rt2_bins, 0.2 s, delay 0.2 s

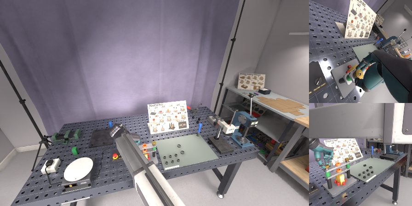R 714 228 1020, -5 -3 -100, 54 -84 0, 21, tips 11 27 122, 24 61 122, 7 65 123, -8 29 65, -17 31 57. Base. Camera 45 163 1720, 88 -11 -47, -12 -99 0

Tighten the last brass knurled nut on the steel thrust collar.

0 128 128 128 128 128 128 237 127 123 131 129 131 129 128 130 129 128 128 128 128 128 128 128 128 128
